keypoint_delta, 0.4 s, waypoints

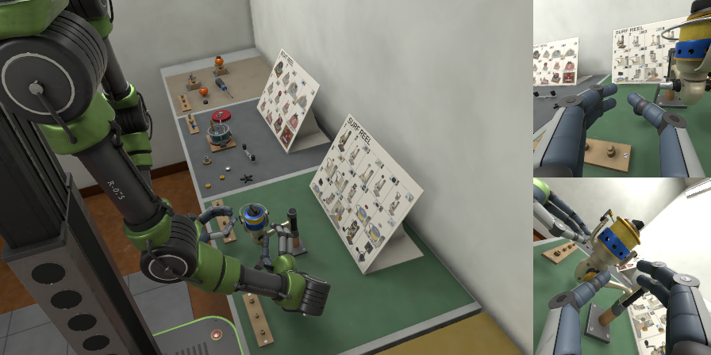R -71 808 760, -21 -14 97, 61 -79 2, 35, tips 0 -24 145, 12 28 146, -12 28 146. L -197 838 874, 85 -1 52, 51 21 -84, 14, tips 0 16 145, 12 -15 147, -12 -15 147. Base. Camera 1725, -6 62 78, 99 10 0

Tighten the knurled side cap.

R511514505494510500507492500t500488502i500500500m500500500 L500500500503501497498499504t500500500i500500500m500499501 B500500500
